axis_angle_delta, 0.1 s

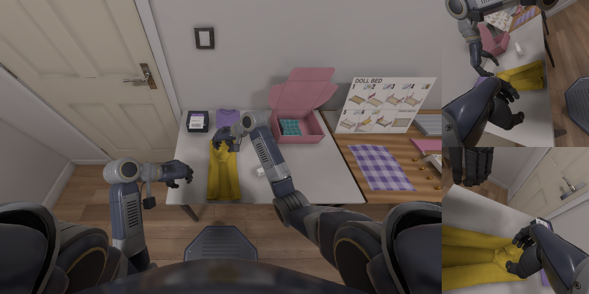R 488 -12 900, -1 -6 -100, 40 92 -6, 39, tips 15 20 124, 21 74 125, 4 74 125, -13 75 122, -28 77 110. L 320 151 912, 0 -1 -100, -51 86 -1, 30, tips 15 -24 124, 21 -69 125, 4 -70 125, -13 -69 121, -28 -72 110. Base. Head 0 56. Camera 104 0 1486, 56 0 -83, 0 -100 0

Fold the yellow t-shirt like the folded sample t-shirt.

right position: -2.1 -2.6 1.0; rotation: 0.24 -0.06 -0.97 7.5; gripper: 4.2; thumb: 0.0 0.0 0.0; index: 0.0 0.1 0.0; middle: 0.0 0.0 0.0; ring: 0.0 0.0 0.0; little: 0.0 0.1 0.0
left position: 0.0 1.2 0.0; rotation: 0.22 0.00 0.98 2.0; gripper: 3.0; thumb: 0.0 0.0 0.0; index: 0.0 0.1 0.0; middle: 0.0 0.1 0.0; ring: 0.0 0.0 0.0; little: 0.0 0.1 0.0
base: 0.0 0.0 0.0
